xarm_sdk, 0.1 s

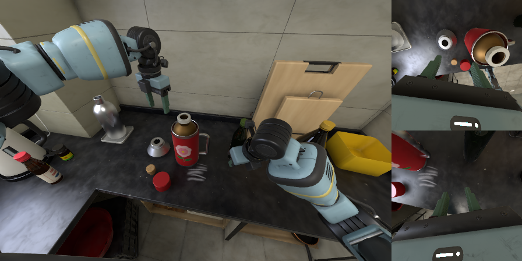R 468 -136 156, 32 9 -94, 27 -96 -1, 38. L 617 167 290, 0 0 -100, -52 -85 0, 71. Base. Head 3 43. Camera 192 4 567, 73 3 -68, 5 -100 0
right.set_servo_cartesian([468.2, -136.2, 156.3, -179.7, -19.4, 15.5])
right.set_gripper_position(296)
left.set_servo_cartesian([616.6, 166.7, 289.9, -180.0, -0.3, -31.3])
left.set_gripper_position(545)
base.move(0.0, 0.0, 0.0)
head.move(2.6, 43.1)

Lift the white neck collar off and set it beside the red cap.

right.set_servo_cartesian([468.4, -136.4, 156.1, -179.6, -19.4, 15.5])
left.set_servo_cartesian([604.8, 119.1, 292.9, -180.0, -0.3, -47.3])
head.move(2.5, 43.0)
